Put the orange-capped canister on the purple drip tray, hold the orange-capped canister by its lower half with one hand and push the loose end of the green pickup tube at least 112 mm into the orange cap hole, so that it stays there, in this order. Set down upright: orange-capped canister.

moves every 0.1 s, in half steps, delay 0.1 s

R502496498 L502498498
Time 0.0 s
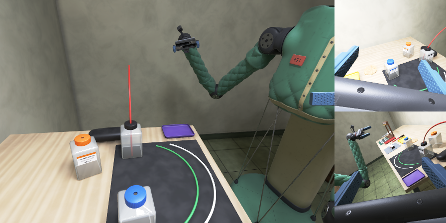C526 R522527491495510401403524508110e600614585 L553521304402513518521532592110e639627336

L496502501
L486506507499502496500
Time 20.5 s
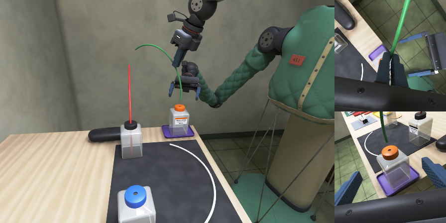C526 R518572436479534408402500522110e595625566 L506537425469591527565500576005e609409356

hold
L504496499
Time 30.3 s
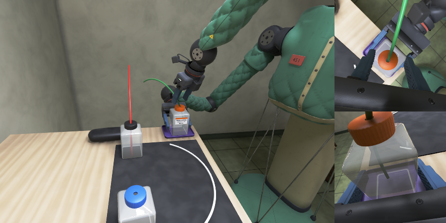C526 R514598414520534408402500479107e583626550 L513569419473592530574500568073e595421354

L533430466500500500507
R504498503 L536420462
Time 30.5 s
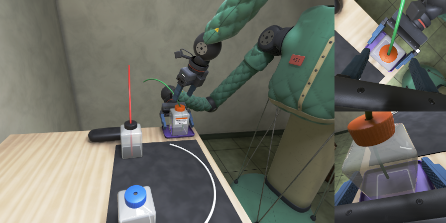C526 R514598414520534408402500479110e583626550 L516561415473591530574500568080e602417349

R500498508 L536424464
R495498525e502500509 L526442473
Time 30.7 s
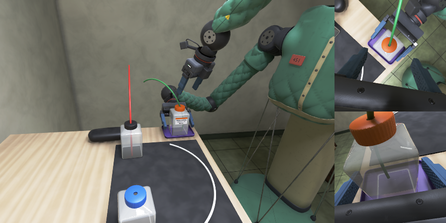C526 R514598416520534408402500479110e584626551 L521552411472591530574500568080e609414343

R491498545e508496522 L518462481
R488498567e514490540 L508480491
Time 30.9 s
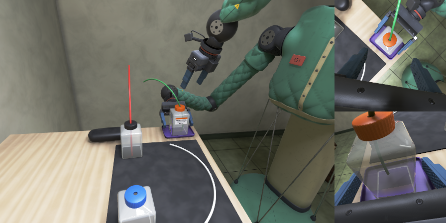C526 R513598422520534408402500479110e585626554 L522549409473591530574500568080e613412340

R487496583498500500500e519486549
R495496587494500499500
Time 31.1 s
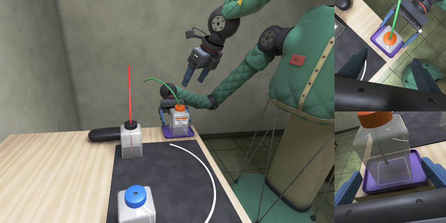C526 R512598429520533408402500479110e587624560 L522548409473592530574500568080e614412340

R501494578492500498500 L504498499
R505494558492500498500
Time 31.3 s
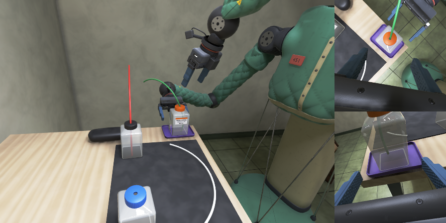C526 R511598438520530407402500479110e591623565 L522548409473592530573500568080e614412339

R506496540
R505498517 L503498496
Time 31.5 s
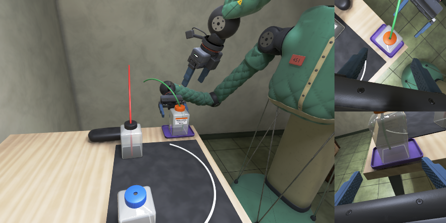C526 R512598442520528406402500479110e594623568 L522548409473592530574500568080e614412339

R501498504498500500500
hold
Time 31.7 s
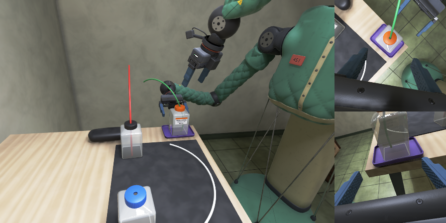C526 R512598443520528406402500479110e595623568 L522548409473592530574500568080e614412339

hold
hold
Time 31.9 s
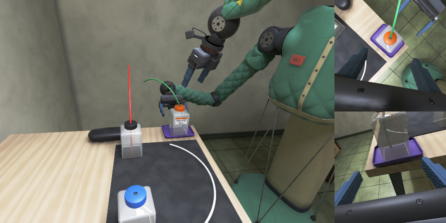C526 R512598443520527406402500479110e595623568 L522548409473592530574500568080e614412339

R504496499
hold
hold
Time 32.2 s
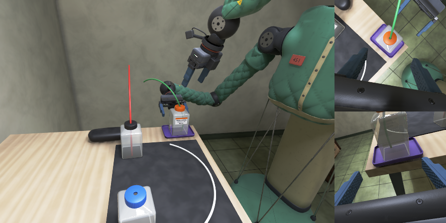C526 R512598443520527406402500479110e595623568 L522548409473592530574500568080e614412339

L502498500
hold
hold
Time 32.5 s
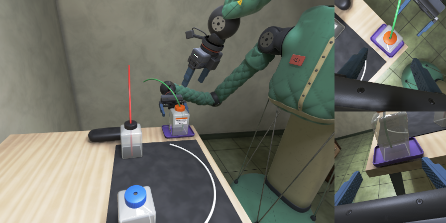C526 R512598443520527406402500479110e595623568 L522549409473592530574500568080e614412339

hold
L504496499
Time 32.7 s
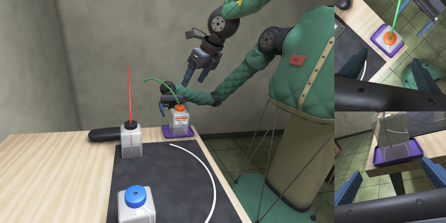C526 R512598443520527406402500479110e595623568 L522549409473592530574500568080e614412339

hold
hold
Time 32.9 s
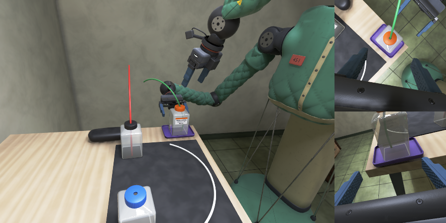C526 R512598443520527406402500479110e595623568 L522548409473592530574500568080e614412339

hold
hold
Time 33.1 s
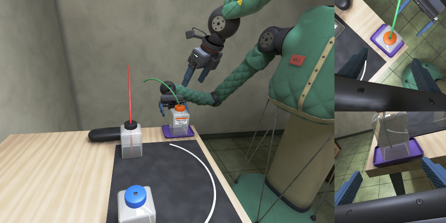C526 R512598443520527406402500479110e595623568 L522548409473592530574500568080e614412339

done
